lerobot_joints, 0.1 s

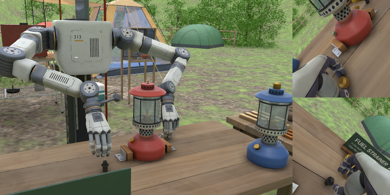R joints 78 25 -102 84 -142 58 -100, 660 -79 82, 7 0 -100, 100 0 7, 33, tips 15 23 124, 21 70 125, 4 71 125, -13 71 121, -28 72 110. L joints 38 69 -72 114 31 -40 48, 469 286 16, 0 0 -100, -96 29 0, 37, tips 15 -20 124, 24 -71 125, 6 -72 125, -10 -40 66, -22 -39 60. Torso joints 699. Base. Camera 1548 -340 524, -87 42 -26, 43 90 2
{"right_j1.pos": 78.1, "right_j2.pos": 25.1, "right_j3.pos": -102.0, "right_j4.pos": 83.6, "right_j5.pos": -142.1, "right_j6.pos": 57.6, "right_j7.pos": -99.6, "right_grip.pos": 34, "right_thumb_x.pos": 14.7, "right_thumb_y.pos": 23.0, "right_thumb_z.pos": 123.8, "right_index_x.pos": 21.3, "right_index_y.pos": 70.3, "right_index_z.pos": 125.3, "right_middle_x.pos": 4.3, "right_middle_y.pos": 70.8, "right_middle_z.pos": 124.9, "right_ring_x.pos": -12.7, "right_ring_y.pos": 71.0, "right_ring_z.pos": 121.4, "right_little_x.pos": -27.9, "right_little_y.pos": 72.4, "right_little_z.pos": 109.5, "left_j1.pos": 38.0, "left_j2.pos": 69.3, "left_j3.pos": -72.3, "left_j4.pos": 114.0, "left_j5.pos": 31.3, "left_j6.pos": -39.5, "left_j7.pos": 48.0, "left_grip.pos": 38, "left_thumb_x.pos": 14.9, "left_thumb_y.pos": -20.0, "left_thumb_z.pos": 124.1, "left_index_x.pos": 23.7, "left_index_y.pos": -71.3, "left_index_z.pos": 125.3, "left_middle_x.pos": 5.9, "left_middle_y.pos": -71.9, "left_middle_z.pos": 125.2, "left_ring_x.pos": -9.9, "left_ring_y.pos": -40.4, "left_ring_z.pos": 65.8, "left_little_x.pos": -21.6, "left_little_y.pos": -39.5, "left_little_z.pos": 59.9, "t1.pos": 699.1, "forward.pos": 0.0, "left.pos": 0.0, "turn_left.pos": 0.0}

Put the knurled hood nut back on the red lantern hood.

{"right_j1.pos": 78.1, "right_j2.pos": 25.0, "right_j3.pos": -102.0, "right_j4.pos": 83.6, "right_j5.pos": -142.1, "right_j6.pos": 57.6, "right_j7.pos": -99.7, "right_grip.pos": 34, "right_thumb_x.pos": 14.9, "right_thumb_y.pos": 22.8, "right_thumb_z.pos": 123.9, "right_index_x.pos": 21.3, "right_index_y.pos": 70.4, "right_index_z.pos": 125.3, "right_middle_x.pos": 4.4, "right_middle_y.pos": 70.9, "right_middle_z.pos": 124.8, "right_ring_x.pos": -12.6, "right_ring_y.pos": 71.0, "right_ring_z.pos": 121.3, "right_little_x.pos": -27.9, "right_little_y.pos": 72.6, "right_little_z.pos": 109.5, "left_j1.pos": 38.0, "left_j2.pos": 69.3, "left_j3.pos": -72.3, "left_j4.pos": 114.0, "left_j5.pos": 31.3, "left_j6.pos": -39.5, "left_j7.pos": 48.0, "left_grip.pos": 30, "left_thumb_x.pos": 14.9, "left_thumb_y.pos": -24.0, "left_thumb_z.pos": 124.1, "left_index_x.pos": 23.7, "left_index_y.pos": -66.3, "left_index_z.pos": 125.3, "left_middle_x.pos": 5.9, "left_middle_y.pos": -66.9, "left_middle_z.pos": 125.2, "left_ring_x.pos": -9.9, "left_ring_y.pos": -40.5, "left_ring_z.pos": 65.8, "left_little_x.pos": -21.4, "left_little_y.pos": -39.7, "left_little_z.pos": 59.2, "t1.pos": 699.1, "forward.pos": 0.0, "left.pos": -0.1, "turn_left.pos": 0.0}
